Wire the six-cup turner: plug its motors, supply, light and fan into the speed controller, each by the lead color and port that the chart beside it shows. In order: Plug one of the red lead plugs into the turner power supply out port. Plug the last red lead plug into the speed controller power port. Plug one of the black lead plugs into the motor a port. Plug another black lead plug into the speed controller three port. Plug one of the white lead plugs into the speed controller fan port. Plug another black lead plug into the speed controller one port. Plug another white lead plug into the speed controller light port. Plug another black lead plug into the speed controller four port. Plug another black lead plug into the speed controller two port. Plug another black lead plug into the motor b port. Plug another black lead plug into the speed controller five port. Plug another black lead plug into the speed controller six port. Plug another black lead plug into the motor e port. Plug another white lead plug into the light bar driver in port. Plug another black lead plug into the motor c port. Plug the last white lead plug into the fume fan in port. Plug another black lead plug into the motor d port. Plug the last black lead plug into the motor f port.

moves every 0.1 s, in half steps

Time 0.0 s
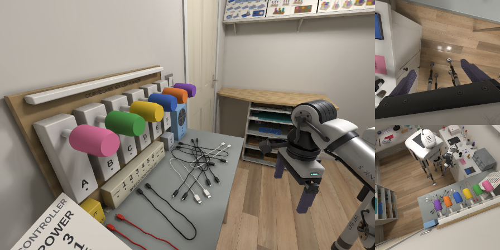C525 R570596338500600499501501600110e608581269

hold
R500498500
R500490500e500490500
R500480500e500480500
R500472500e500470500
R500466500e500464500
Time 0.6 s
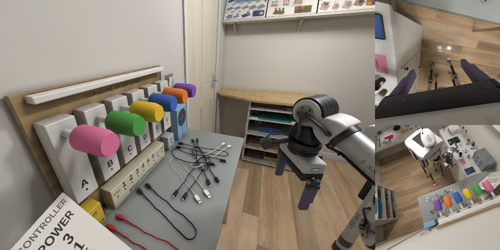C525 R570593338500600499501501600110e608577269

R500456500e500458500
R500448500e499454502
R500446500e499452504
R500454500e501456502
R500458500e500458500
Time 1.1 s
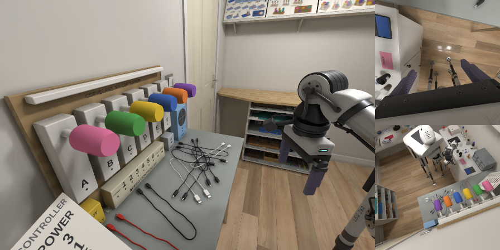C525 R570580338500600499501501600110e608565269

R500460500e500458500
R500456500e500458500
R500460500e500458500
R500458500e500458500
R500460500e500458500
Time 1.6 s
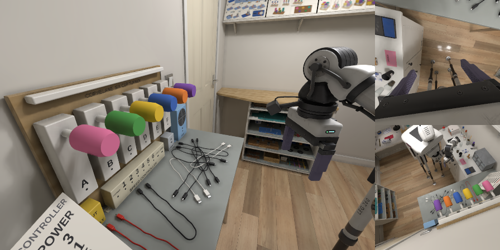C525 R570568338500600499501501600110e608554269

R500460500e500458500
R500458500e500458500
R500458500e500458500
R500458500e500458500
R500460500e500458500
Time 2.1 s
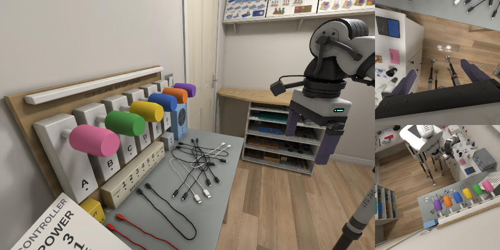C525 R570557338500600499501501600110e608543269

R500458500e500458500
R500458500e500458500
R500458500e500458500
R500458500e500458500
R500458500e500458500
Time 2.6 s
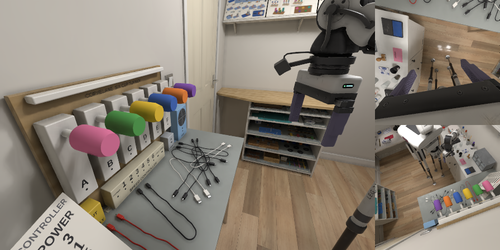C525 R570546338500600499501501600110e608532269

R500458500e500458500
R500458500e500458500
R500458500e500458500
R500460500e499460498
R500466500e499460496
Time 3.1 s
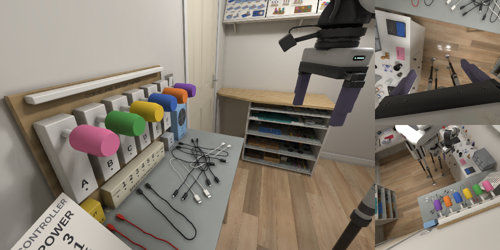C525 R570536338500600499501501600110e608521269

R500474500e501466496
R500482500e501478498
Re500490500
hold
hold
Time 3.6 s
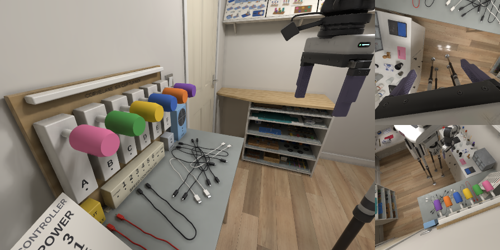C525 R570531338500600499501501600110e608516269

hold
E507503
E527512
E551522
E565528
E557525
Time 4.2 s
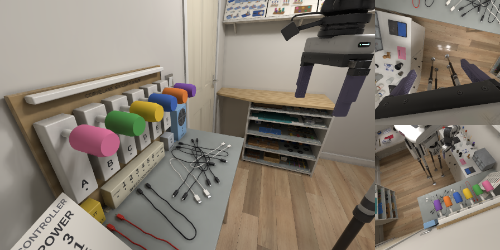C525 R570531338500600499501501600110e608516269

hold
hold
hold
hold
hold
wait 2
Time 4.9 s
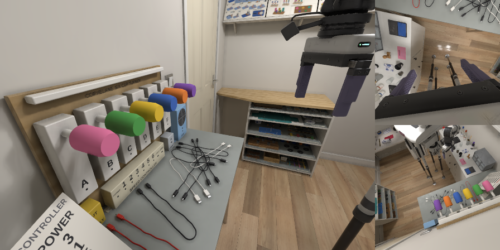C525 R570531338500600499501501600110e608516269

B502500496
B509498485
B519496469
B529494454
B536492442
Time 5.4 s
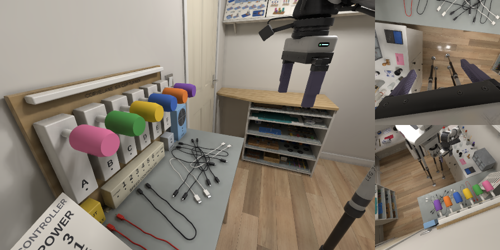C525 R563531354500600500511500599110e597516278

B540490435
B542490432
B541490433
B537491438
B531492448
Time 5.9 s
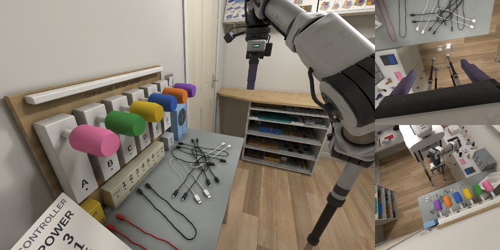C525 R553531395500600499534501594110e567516313

B523495461
B514497477
hold
hold
hold
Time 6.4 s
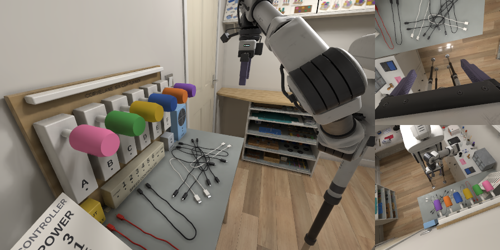C525 R552531404500600499540501592110e560516326

hold
hold
hold
hold
R497496508512502497460
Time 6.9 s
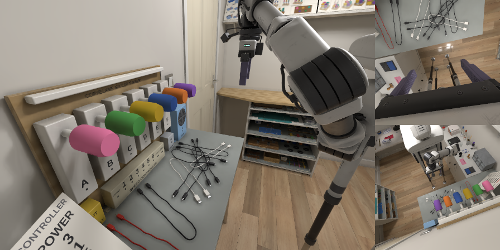C525 R552531404500600500540500592110e560516325

R494490518526504495460
R490482528543504493460
R487474532553504491500
R487464532558504488460e478564468
R488458529560504487460e478566470
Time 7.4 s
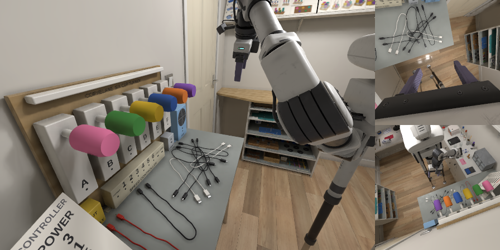C525 R549524412509590542541459581071e554528320

R489452524558504488460e478570475
R486448519558504488469e479572481
R484442513557504486500
R484438509559504486500
R486436502559504486500
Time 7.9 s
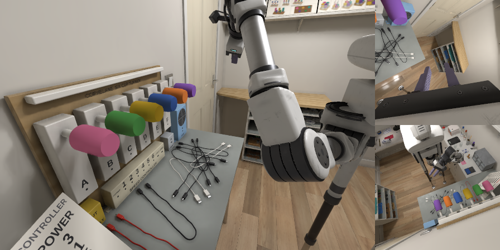C525 R546509416520555581536419546033e549547315

R485434496556504485500
R483432492556504485500
R484430487558504482500e485572506
R481432482558504482500e487574510
R481432476558506482500
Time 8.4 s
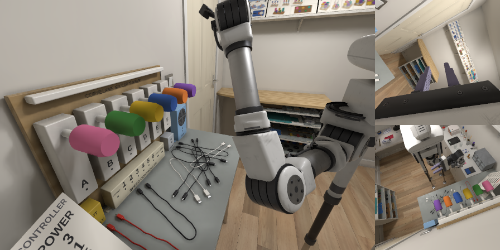C525 R541491412528504596523403498033e544566317

R479434472555506481500
R480434467555508481500
R479436461556508478500
R477442457556508478500
R474446455555510476500
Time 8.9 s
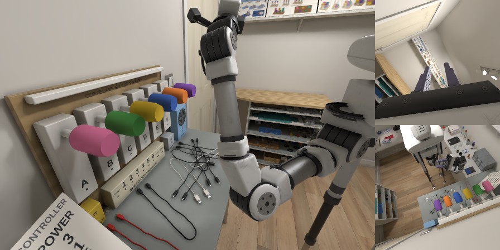C525 R535474402530453583504414449033e540585327

R473448453553512477500
R472452449553512475500
R470458445552512474500
R469464442554512473500
R468470440551512472500
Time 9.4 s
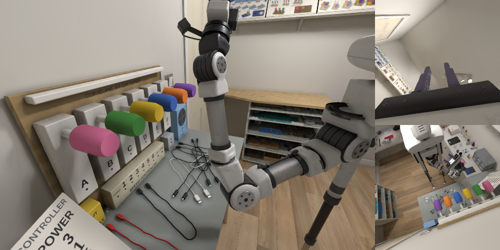C525 R528463388521415548479449417033e537598344

R465478439551514472500
R464482435551516472500
R464490435550518470500
R463498433548518469500
R465508432548520469500
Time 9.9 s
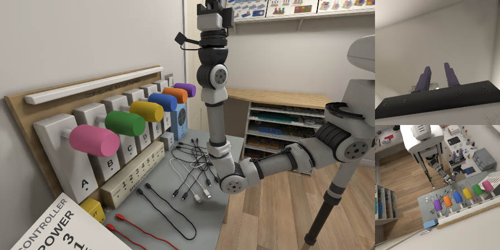C525 R519460372501400509460492409033e537606366

R462516431548520471500
R460528432548522471500
R460540432548522471500
R460554432548522471500e534496610
R459564435548522471500e538488610
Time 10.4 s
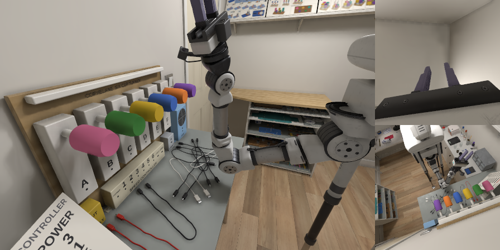C525 R507470352469411466447545428033e543608392

R460576437549522472500e541482606
R462586436550522474500e541476602
R463592440551522476500e541466596
R465598443553520475500e540460589
R469606448553518475500e542452582
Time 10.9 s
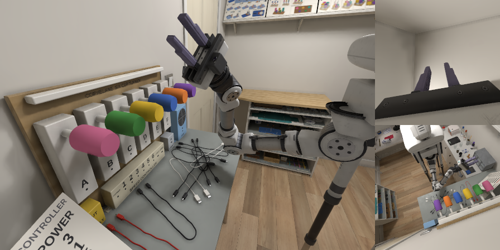C525 R497492338445438444450578463033e553603416

R472614451553516477500e540446574
R473620457554516479500e540442568
R473624462556514478500e533438556
R478626468556512478500e529434548
R481628476556512478500e523432538
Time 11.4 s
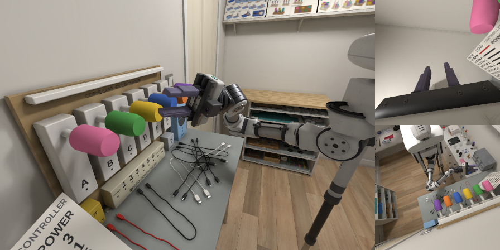C525 R489527327427487434467593517033e562589431

R481630482556510478500e517432530
R486632487556508478500e510430519
R487634490556506478500e506428513
R491632495557504480500e500426504
R492630501557502480500e494428496
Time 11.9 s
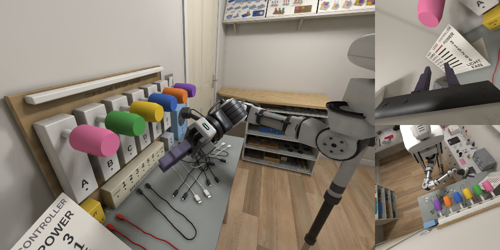C525 R486562324424532443485576563033e565572436

R492628508557500480500e489432489
R491622524557502480500e483440481
R488614542557506480500e485440480
R485602561555508481500e490440482
R481592578556510483500
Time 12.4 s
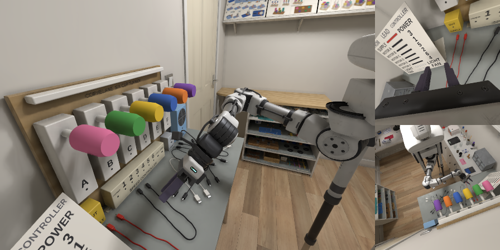C525 R482593335431567473499537593033e562556432

R473582594556512483500
R463574603556514483500
R442564599549514483500e474468465
R423558579539510485500e461486456
R405554538525504492500e450512450
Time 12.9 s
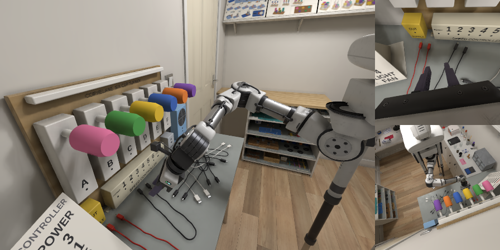C525 R467611358441580511510494599033e556548424

R394554495509498496500e440540441
R395556458496492502500e441554438
R405554436489490505500e448560440
R426546434487490506500e457554445
R448536444489492505500e471540458
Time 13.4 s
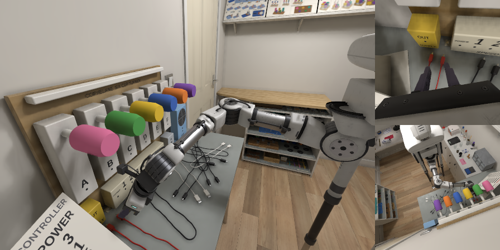C525 R444624347440580504504498600033e542560409

R472520466493494505500e487524480
hold
hold
R501500497
hold
hold
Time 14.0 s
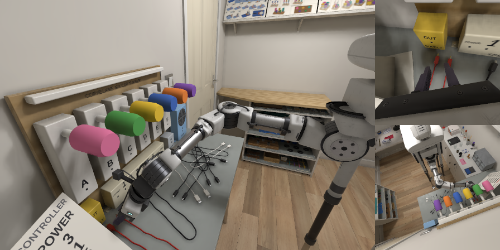C525 R442626344438579501502500600033e540563406

hold
R501500497
hold
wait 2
R491512499500502489500
R481522497498504481500
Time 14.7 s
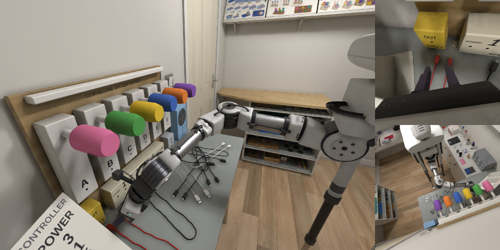C525 R441626343440580502503500600033e539564405

R474532496499506477500
R473536498498506475500
R478536499498506481500
R480530500500504489500
R487524499
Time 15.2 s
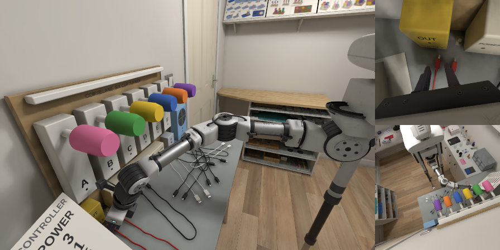C525 R435635343456590503507500600033e534570392

R489518500
hold
hold
hold
R500500500500500500467
hold
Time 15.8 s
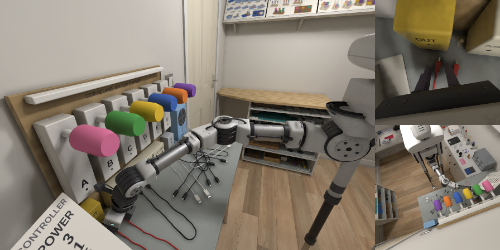C525 R434638343456590503507500600033e534572391

hold
hold
hold
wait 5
R501500502
hold
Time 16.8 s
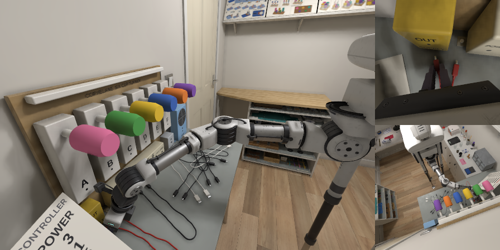C525 R434638343456590503507500600012e534572391

hold
hold
R506484499e501482508
R515468500
R520456502496502500500
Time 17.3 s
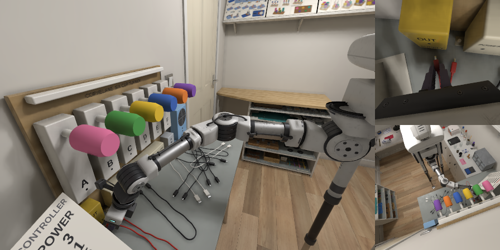C525 R436633343456590503507500600012e534569392

R520456502489508500500
R517468508477518503500
R512480512467526505500
R508492518462530508500e528514560
R505496517459532511500e528518560
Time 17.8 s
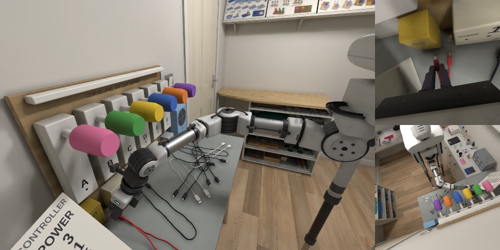C525 R439627346451587490527526593012e539568404

R503500516463528511500
R501498513473520509500
R501500506485512504500
R501500502494504502500
hold
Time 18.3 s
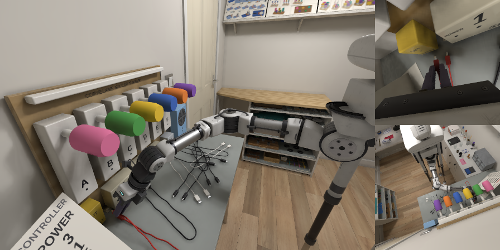C525 R440627348444581482536543583012e544573413

hold
R494498492
R487496480
R480494469
R477494466
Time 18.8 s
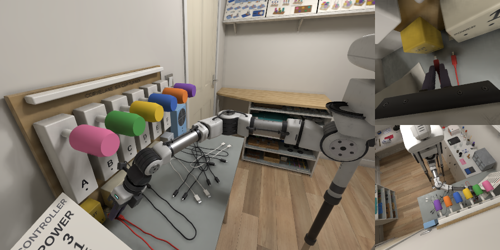C525 R437626343445581482536543583012e541573409

R474498470e479494461
R475504476
R477508486501500502500
R481512495
R482508503
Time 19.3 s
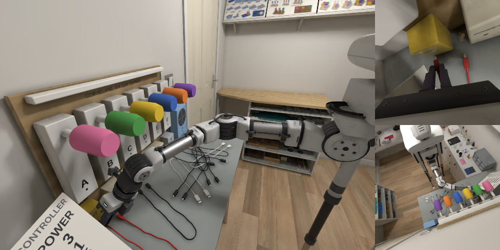C525 R431628339444581483536542583012e537573401

R483504505
R485500506
R485500506
R483498507
R482498508
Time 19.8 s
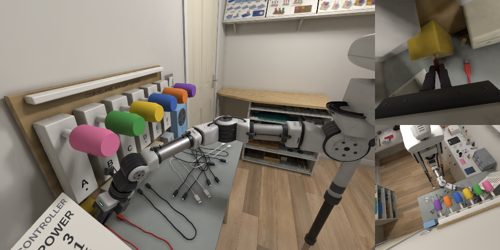C525 R428628340445582483536542583012e536575398

R482498508
R482500508
R485500506
hold
hold
R496500502
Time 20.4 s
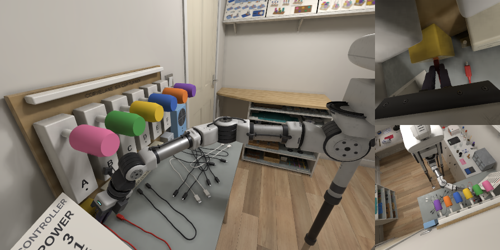C525 R426628341445582482536542583012e536575397

R502500499
R504500498
R504498498
hold
hold
R502498499499500498513
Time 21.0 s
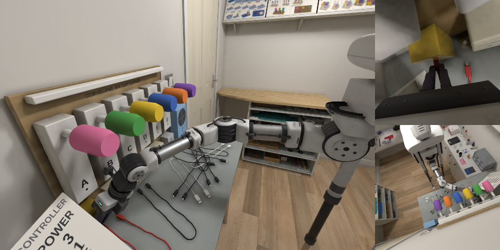C525 R426628341444581483536543583012e536575398

hold
hold
hold
R500500500
hold
